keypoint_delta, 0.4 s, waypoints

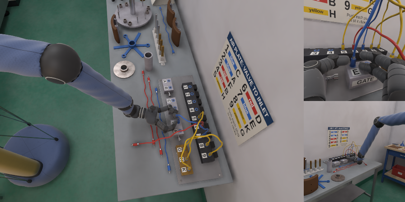R 123 969 396, 98 8 -20, -19 -5 -98, 21, tips 0 -23 158, 15 21 160, -15 21 160. Base. Camera 1041, -1 88 47, 100 1 0

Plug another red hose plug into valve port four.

R443464510494535497496536506t500501500i500500500m500500500 B500500499
